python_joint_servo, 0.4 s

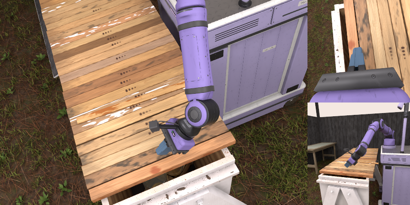R joints -69 69 2 58 122 -55 104, 633 684 380, 70 -3 -72, 1 -100 6, 0. Camera 700 1131 1281, -9 -57 -82, -93 35 -14
arm.servo_j([-1.213, 1.198, 0.034, 1.014, 2.133, -0.953, 1.814])
arm.gripper.move(0.000)

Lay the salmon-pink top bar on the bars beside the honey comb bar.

arm.servo_j([-1.184, 1.278, 0.059, 0.886, 2.152, -0.940, 1.796])
